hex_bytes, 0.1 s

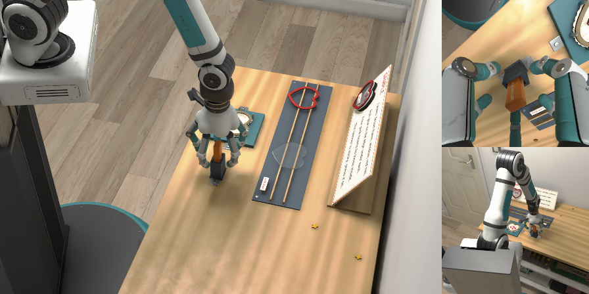R -15 1195 1188, 0 100 0, 96 0 -27, 78, tips 0 -47 147, 45 -15 147, 27 38 147, -28 38 147, -45 -15 147. Base. Camera 1273, 0 70 71, 100 1 0

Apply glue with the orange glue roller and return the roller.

8088098218008008009148008218007EE8068007F67F280080A7F280081E807800800800800
